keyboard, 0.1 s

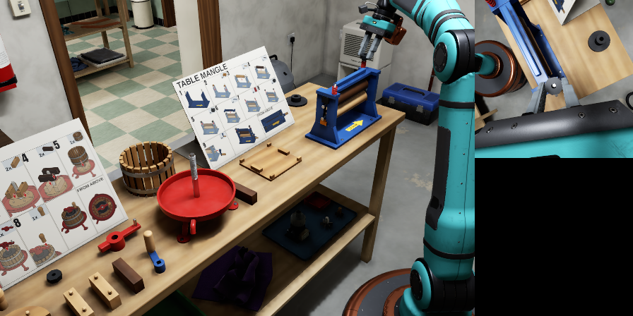R 430 530 1443, -36 91 -20, -49 -1 87, 31. Base. Camera 765, -2 55 84, 100 4 0

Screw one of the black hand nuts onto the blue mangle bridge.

> z12
